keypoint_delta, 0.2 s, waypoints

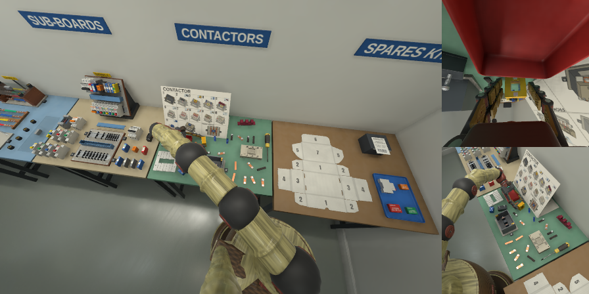R -125 892 517, 78 61 10, -12 0 99, 63. Camera 928, 0 88 47, 100 0 0

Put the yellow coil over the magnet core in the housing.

R500500500498501520503501480
